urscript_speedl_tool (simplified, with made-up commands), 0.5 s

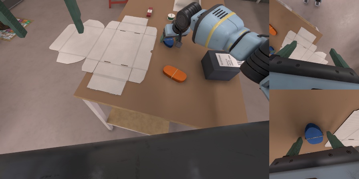R 195 451 583, -8 88 47, -99 0 -16, 80. L -177 155 237, 0 100 0, -99 0 -12, 110. Base. Head -7 60. Camera 474, 0 87 50, 100 0 0

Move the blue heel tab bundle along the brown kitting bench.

right: speedl(in_tool([0.000, 0.000, 0.000, 0.01, 0.00, 0.01]), a=5)
right: rq_move(162)
left: speedl(in_tool([0.000, 0.000, 0.000, 0.00, 0.00, 0.00]), a=5)
left: rq_move(0)
set_base([0.000, 0.000, 0.000])
set_head([0.00, 0.00])
